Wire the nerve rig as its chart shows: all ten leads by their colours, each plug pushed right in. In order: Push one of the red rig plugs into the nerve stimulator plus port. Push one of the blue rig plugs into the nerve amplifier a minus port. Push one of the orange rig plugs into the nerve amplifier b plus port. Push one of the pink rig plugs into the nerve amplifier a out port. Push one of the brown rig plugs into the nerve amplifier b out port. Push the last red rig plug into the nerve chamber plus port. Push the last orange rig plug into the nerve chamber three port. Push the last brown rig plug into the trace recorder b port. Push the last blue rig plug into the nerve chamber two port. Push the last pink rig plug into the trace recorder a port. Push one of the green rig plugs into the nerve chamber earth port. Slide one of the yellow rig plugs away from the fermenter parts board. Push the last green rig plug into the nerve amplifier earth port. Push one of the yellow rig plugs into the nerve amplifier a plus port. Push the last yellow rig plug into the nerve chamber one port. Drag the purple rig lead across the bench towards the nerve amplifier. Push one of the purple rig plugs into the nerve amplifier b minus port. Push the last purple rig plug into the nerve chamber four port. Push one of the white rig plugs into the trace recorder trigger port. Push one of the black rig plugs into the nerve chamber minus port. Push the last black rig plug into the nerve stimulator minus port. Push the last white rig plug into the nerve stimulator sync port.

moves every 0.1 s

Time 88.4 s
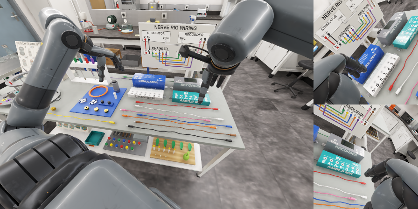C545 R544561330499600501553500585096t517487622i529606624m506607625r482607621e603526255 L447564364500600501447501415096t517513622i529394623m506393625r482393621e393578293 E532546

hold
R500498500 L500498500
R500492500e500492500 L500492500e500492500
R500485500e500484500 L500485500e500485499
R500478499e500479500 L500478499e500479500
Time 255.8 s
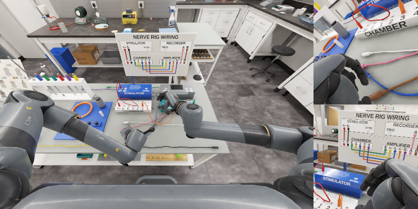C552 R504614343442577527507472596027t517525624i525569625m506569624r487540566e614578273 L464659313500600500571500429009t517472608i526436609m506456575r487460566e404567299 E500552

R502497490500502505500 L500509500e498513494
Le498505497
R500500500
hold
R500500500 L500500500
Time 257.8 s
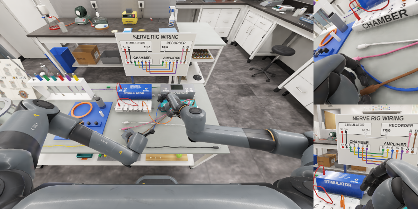C552 R505613340439575528510472596027t517525624i525569625m506569624r487540566e615578270 L463666312500600500574500433005t518469606i525439608m506456573r487460565e404574296 E500552

L500500499t501495499m500500497r500500497
Lt500497499m500500497r500500497
Lt500500501i500500501m500500497r500500497
Lt499501501m500500497r500500497
Lt500499500i500502500m500500497r500500497
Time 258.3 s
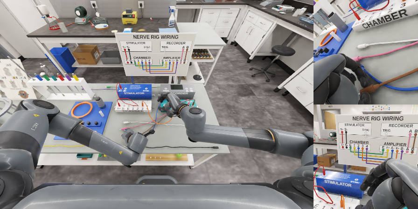C552 R505613340439575528510472596027t517525624i525569625m506569624r487540566e615578270 L463666312500600500574500432001t518466606i525442607m506456568r487460560e404574296 E500552

L499501500t500498499m500500497r500499498
Lt500496499i499504499m500500497r500499498
Lm500500497
Lm500499498r500499499
Li500504499
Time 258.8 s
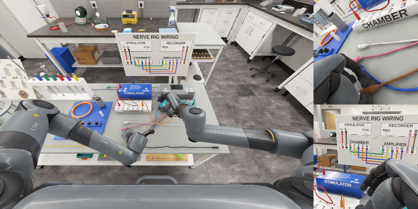C552 R505613340439575528510472596027t517525624i525569625m506569624r487540566e615578270 L463666312500600500574500433000t517465606i525443608m506456564r487459557e404574296 E500552

Lt501496499r500499499
Lr500499499
hold
hold
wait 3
L500491499t501493498i499506497r500500501
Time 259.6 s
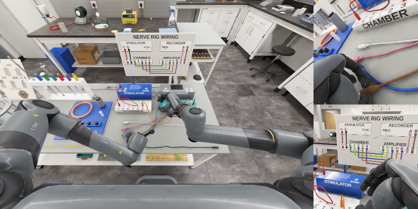C552 R505613340439575528510472596027t517525624i525569625m506569624r487540566e615578270 L463666312500600500574500433000t518465606i525443608m506455563r486457556e404574296 E500552

L501479500t501491497i499508495
L504467505499503496500i499509495
L507462510498505492500t502491497e481470496
L510468515497507488500r500500499e482469494
L513479517496509486500i499510494
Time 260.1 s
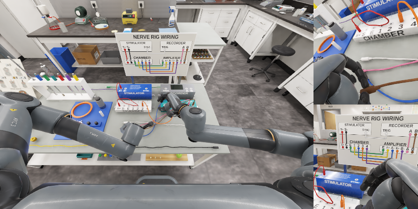C552 R505613340439574528510472596027t517525624i525569625m506569624r487540566e615578270 L466652315508600498570493429000t517464607i525443609m506455563r486457557e397563295 E500552

L513486518496510485500
L513488517496510484500
L513489517496510484500
L514490517497510485500
L514491518497509485500
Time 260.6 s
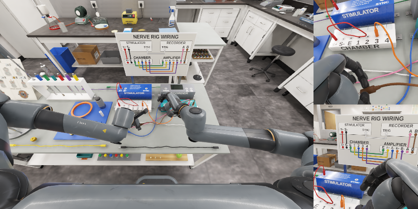C552 R505613340439575528510472596027t517525624i525569625m506569624r487540566e615578270 L475643325536592486548469418000t517464607i525443609m506455563r486457556e390554289 E500552

L513491518496509485500e495489495
L513491518496510484500e497489497
L513491519496510484500e500491501
L513491519496509485500
R500500501 L514491518496509485500
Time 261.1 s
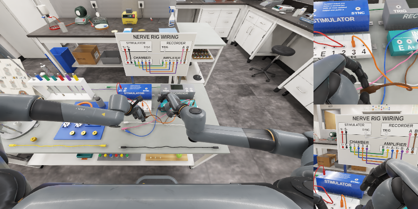C552 R505613340439575528510472596027t517525624i525569625m506569624r487540566e615578270 L483638334556577471521452415000t517464607i525443609m506455563r486457556e389549288 E500552

R497503505 L514492518496509485500
R493507508 L513492518497509485500
R488513503 L510493515498507488500
R485517495 L507495511498505492500e510492510
R485517494 L504497505499503496500e506494506
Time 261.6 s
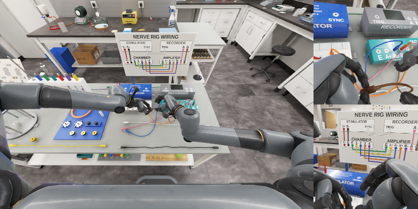C552 R500618341439575528510472596027t517525624i525569625m506569624r487540566e611584272 L489634342567561458496446416000t517464607i525443609m506455563r486457556e394546293 E500552

R489513498
R494507500 L500500499500500500500
R498502500
hold
hold
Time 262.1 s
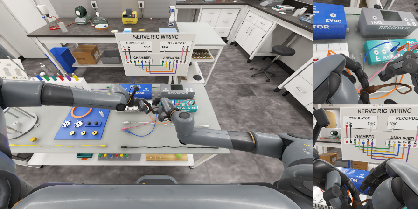C552 R497622341440575528510472596027t517525624i525569625m506569624r487540566e608587273 L490633342568560457495446416000t517464607i525443609m506455563r486457556e395545294 E500552

hold
hold
R496507502496497501500
R493515504493494501500
R491516503495495501500
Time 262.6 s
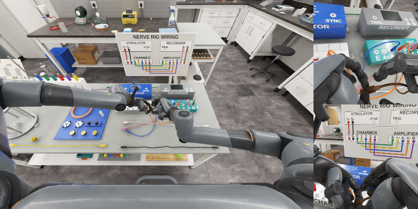C552 R495625342438575521506477597027t517525624i525569625m506569624r487540566e607587275 L490633342568560457495446416000t517464607i525443609m506455563r486457556e394545294 E500552

R491511501e493504505
R494506499
hold
hold
Rr500500501
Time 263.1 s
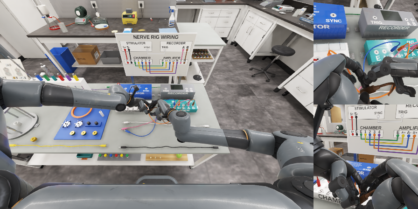C552 R493628342437575519504479598027t517525624i525569625m506569624r487540566e605588276 L490633342568560457495446416000t517464607i525443609m506455563r486457556e394545294 E500552

hold
hold
Rt500505500i499495500m500495500
hold
Rt500505500i499494500m500495500
Rt500505500i499494500m500495500 Lt503492497i499511493
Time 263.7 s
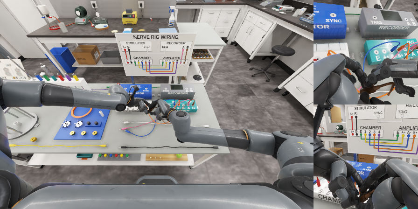C552 R493628342437575519504479598016t517530624i525563625m506563625r487540567e605588276 L490633342568560457495446416000t517464607i525443609m506455563r486457556e394545294 E500552

Rt500504500i499494500m500495500
Rt500505500i499494500m500495500
Rt500505500i499493500m500495500
Rt500506500i500499500m500499500
Rt500507500i500500499m500501500
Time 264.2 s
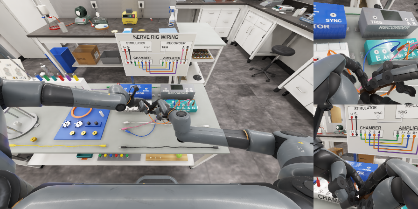C552 R493628342437575519504479598007t516535624i524557626m506559625r487540567e606588276 L490633342568560457495446416000t517464607i525443609m506455563r486457556e394545294 E500552

Rt501507499
Rt501508499
Rt501509497i499494498m500495498r500500499
Rt503519492i499488496m500490495r500500497
Rt504529487i499482494m500485493
Rt505531485i499482493m500485493r500500497
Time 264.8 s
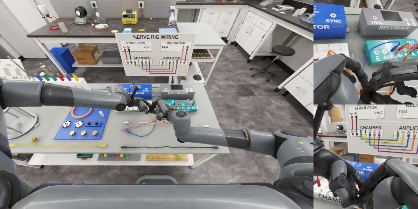C552 R493628342437575519504479598002t516539624i524557625m506558624r487540565e606588276 L490633342568560457495446416000t517464607i525443609m506455563r486457556e394545294 E500552

Rt505530486r500500497
Rr500500497 Lt503494498i500508495
Rr500500497 Lt501498499i500503498
Rr500500497 L500499500t500501500i500499500
Lt500502500i500499500
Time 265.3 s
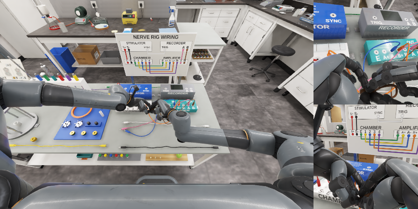C552 R493628342437575519504479598001t515540624i524556625m506558624r487540560e606588276 L490633342568560457495446416000t517464607i525442609m506455563r486457556e395545294 E500552

Rr500501498 Lt500503500i500498500
Rt504524490i499487495m500489495r500501498 Lt500503500i500498500
Rt504522491i499488495m500490495 Lt500507501i500494499m500500502r500501502
Rr500501499 Lt501507502m500501505r500501505
Lt501507501i500497500m500502507r500503506
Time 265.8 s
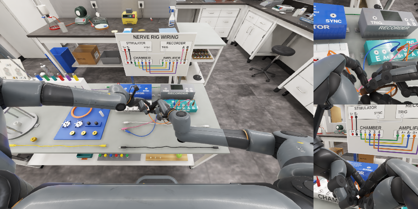C552 R493628342437575519504479598001t515539624i524555625m506558624r487541557e606588276 L490633342568560457495446416007t516470607i525436608m506455566r487458558e394545294 E500552

L500500500m500501507r500502506
Rt505525490i499487495m500488495r500501499 Lt501504500m500500506r500501505
Rt505522491i499489495m500490495 Lt501502500r500500504
L499499501t501500500
L493494505t501499499m500500501
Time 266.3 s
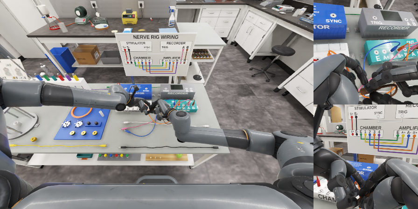C552 R493628342437575519504479598001t515539624i524556625m506558624r486543556e606588276 L490633342568560457495446416013t517475608i526436609m506456574r487460566e394545294 E500552

L486488509t501498499
L482485510t500497500
L483485510
L490491507
L497497502
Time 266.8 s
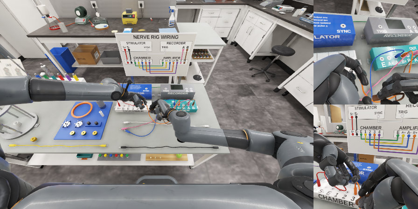C552 R493628342437575519504479598001t515539624i524556624m506558624r486543556e606588276 L482627347568560457495446416009t518472608i526436609m506456575r487460566e391542290 E500552

Lt500499500
hold
L499500500
L495500499502500503500
R501499501500500499500 L489500498504499507500
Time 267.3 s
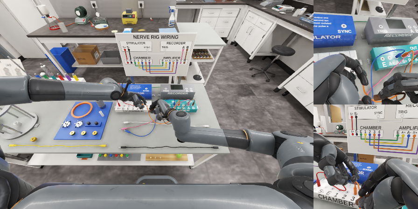C552 R493628342437575519504479598001t515539624i524556624m506558624r486543556e605588276 L481627347567562458496447416008t518471608i526436609m506456575r487460566e391542290 E500552

R508498507500501497500 L483500497506498511500
R517497514499502495500 L478500496507497514500e494486490
R528495524498503492500 L477501495508497515500
R536494531498504489500 L477501495508498515500
R539493534499505488500e509468511 L477502495508498516500
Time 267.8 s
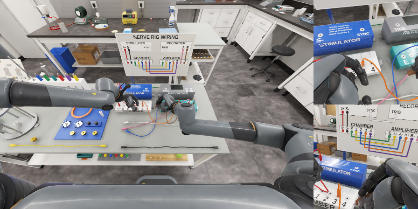C552 R504627351447582520506480598001t515539624i524556624m506558624r486543556e609579279 L469628345550581470512459410008t518471608i526436609m506456575r487460566e387537284 E500552

R538493534499505487500t504524490i499488495m500489495 L476501496508497516500
R538493533498505487500t504525489i499487495 L477501496508497516500
R539494533498505488500t505528487i499486494m500487494 L477502495508498516500
R539494534498505488500t504522491i499489496m500490495 L477502495508498515500
R539493534498504487500t505525489i499487495m500488494 L477502496508497515500e498501496
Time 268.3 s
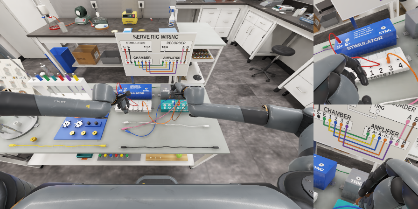C552 R526623370469593521511482598001t515540624i524556625m506558624r486543556e611565284 L456629343525596486526479406008t518471608i526436609m506456575r487460566e384537279 E500552

R539493534498504487500t505527488i499486495m500487494 L477502496508497516500e498499498
R539494534498505488500t506530486i499484493m500486493 L478502496508498515500
R538494534499505488500e494486510 L482502496506498512500
R537494533499505487500e491488513 L487502497505498509500
R538493534498505487500e490489513 L493501499503499505500
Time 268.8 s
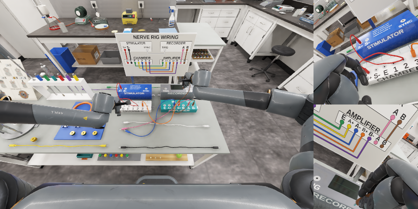C552 R546621386490598519514482597000t514540623i524555624m506558624r486543556e608557289 L445630342503600498533497406008t518471608i526436609m506456575r487460566e383538278 E500552

R538497533498505488500
R533508529499504489500 L500500500
R527520523499503491500
R515526513500502495500
R505526504
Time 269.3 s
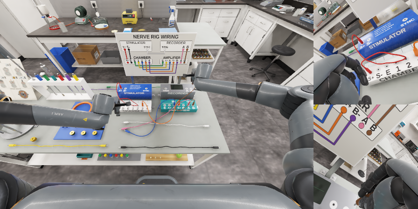C552 R564626401510598516518483597000t514540623i524554624m506558624r486543556e602559295 L444630342500600500534500406008t518471608i526436609m506456575r487460566e383538278 E500552

R499516499
R499505498t506523490i499490496m500488495
R499500499t505522491m500489495
hold
Rt505522491i499490496
hold
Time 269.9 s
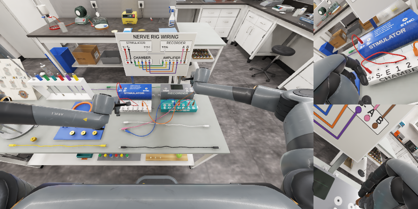C552 R564630401511598516518482597000t515540624i524555624m506558625r486543556e601562295 L444630342500600500534500406008t518471608i526436609m506456575r487460566e383538278 E500552

R499502499
R499504499
R499505500
R500506500
R501506500
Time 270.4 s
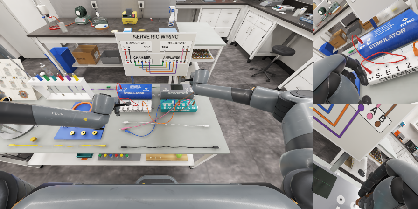C552 R564632401510598516518482597000t515540624i524555624m506558625r486543556e601563295 L444630342500600500534500406008t518471608i526436609m506456575r487460566e383538278 E500552

R502506501
R501505500
R500506499t505523490m500488494e499498501
R500506499t506526489i499488495m500487494e499499501
Rt506529487i499486494m500486493
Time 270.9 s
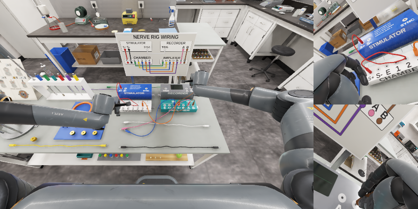C552 R564634402511598517518481597000t515540624i524555624m506558624r486543556e600563296 L444630342500600500534500406008t518471608i526436609m506456575r487460566e383538279 E500552

Rt507530486m500485493
hold
hold
R500507499
R500510498
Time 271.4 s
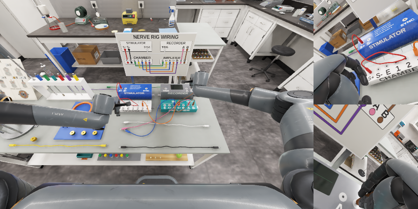C552 R564635401511598517518481596000t515540623i524554624m506558625r486543556e600564296 L444630342500600500534500406008t518471608i526436609m506456575r487460566e383538279 E500552

R500511498
R500514497
R501516497
R501518496
R501521496
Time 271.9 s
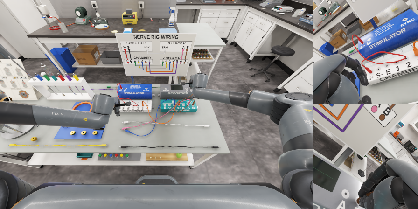C552 R564637401511598518518480596000t515542623i524554624m506559625r486543556e600565296 L444630342500600500534500406008t518471608i526436609m506456575r487460566e383538279 E500552

R501519497
R501520497t506527487i499486494
R501521498
R501521499
hold
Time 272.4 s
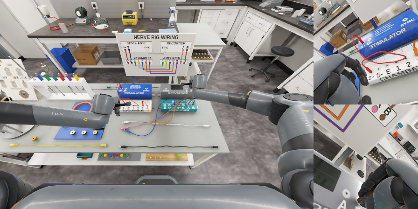C552 R564637402511598519518479596000t514543622i524554624m506561625r486543556e600566297 L444630343500600501534500406008t518471608i526436609m506456575r487460566e384538280 E500552

hold
R501514498t504518492i499490496m500488495
R501509498t501505498i500497499m500496499
R501507499t500499500i500501500m500499500
R501505499t500498500m500500499 L501501501
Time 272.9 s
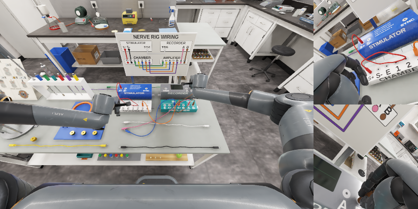C552 R564637401511598518519481596000t514542622i524555625m506562626r486543556e600566295 L444630342500600500534500406008t518471608i526436609m506456575r487460566e383538279 E500552

R501496499499500500500t500498500i500502500m500501499 L501502499500502500500
R499483498500500500500t500498500i500502500m500501499 L502504497500505500500
R493467494502500501500t501492500i501507500m500503499r500499502e509481497 L503505494501507500500
R485459488503499503500t502486501i501514500m500509499r500499505 L503507492502509500500
R474469477503498506500t502487501i501511500m500507499r500500506 L503508491502510500500
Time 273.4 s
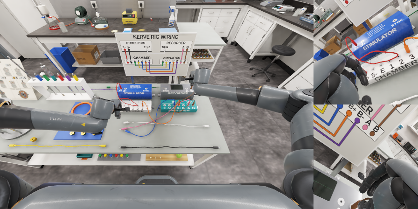C552 R561626398509598520518479596016t515534623i525563625m506569625r487542558e604559293 L445632340500600501524501403008t518471608i526436609m506456575r487460566e382539277 E500552

R465483469502496508500i501505500m500502500r500499505 L503509492502510500500
R461493466502496509500t501496500m500497500r500499505 L504509494502510499500
R461496465502496510500r500499504e508502491 L504509495502510499500
R461496465501496511500r500499503 L503509495502509499500
R460496465501495510500m500499500 L503508496502509500500
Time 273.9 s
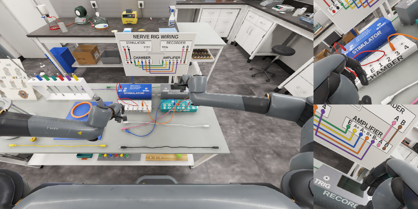C552 R538620378488596524515478596027t516525623i525568624m506569625r487540566e609559287 L447637336501600505504505400008t518471608i526436609m506456575r487460566e380541274 E500552

R460495465502495510500 L503508495502510500500
R461496464502496510500 L503509494502510499500e499503497
R461496465502496510500 L503509494502510499500e499503497
R460496465502496510500 L504509493502510500500e497502497
R460496465501496510500 L503509492502510500500
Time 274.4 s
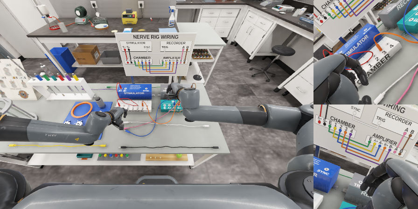C552 R518618361471592527512476596027t516525623i525568624m506569625r487540567e610566285 L449642334502600509487509401008t518471608i526436609m506456575r487460566e379543273 E500552

R461496465501495510500e494515501 L504510490502510499500
R461496465502495510500e492516502 L504511488502509499500
R461496465502496510500e489521502 L503512488502509499500
R460496466502496510500e487524503 L504515490502510499500
R460496466502495510500e484524503 L503519493502510500500
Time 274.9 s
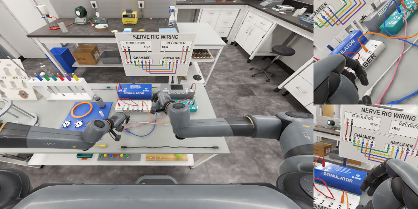C552 R494615341451583527508474596027t516525623i525568624m506569625r487540567e605576286 L451649328505599512468513406008t518471608i526436609m506456575r487460566e378547271 E500552

R460496467502495510500e481525503 L502523495501507500500
R461496469502496510500e479525503 L501525497
R469497473502497508500 L501522499500501499500
R480498479501497505500 L501516500
R491499488500498503500 L501509500
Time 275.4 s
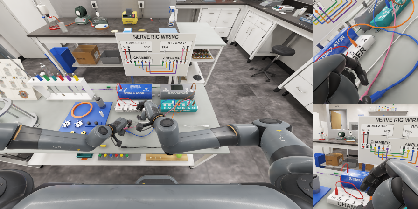C552 R477613326439575526506472596027t516525623i525568624m506569625r487540567e596588287 L452660327506599513463514408008t518471608i526436609m506456575r487460566e380555273 E500552

hold
hold
R500500500
L499500500
L499502500
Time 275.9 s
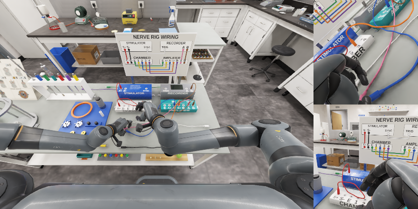C552 R477613326438574525506472596027t516525623i525568624m506569625r487540567e595589287 L451661327506599513463514408008t518471608i526436609m506456575r487460566e380556273 E500552

L499504500500501500500
L499505500
L499506500
L499506500
L500506500
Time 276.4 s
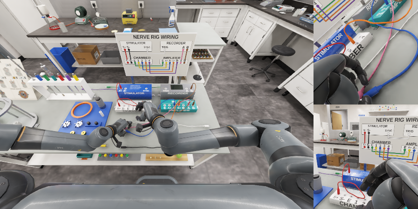C552 R477613326438575525506472596027t516525623i525568624m506569625r487540567e595589287 L451664327506599513463514408008t518471608i526436609m506456575r487460566e380558274 E500552

L501505499
L500505499
L499506500
L500506500
L500499500
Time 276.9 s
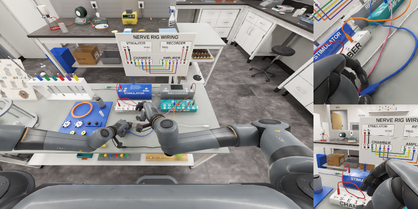C552 R477613326438574525506472596027t516525623i525568624m506569625r487540567e595589287 L451666327506599513462514408007t518470606i526436609m506456575r487460566e380559275 E500552

Lt499501502
hold
hold
hold
hold
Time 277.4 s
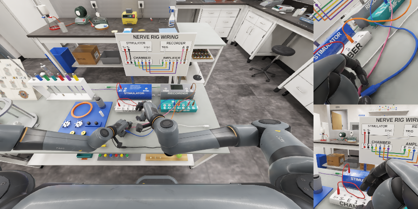C552 R477613326438574525506472596027t516525623i525568624m506569625r487540567e595589287 L451665327506599513462514408008t517471608i526436609m506456575r487460566e380559274 E500552

hold
hold
Lt500496500i499505500
hold
Li499505500
Lt500497500i499505500
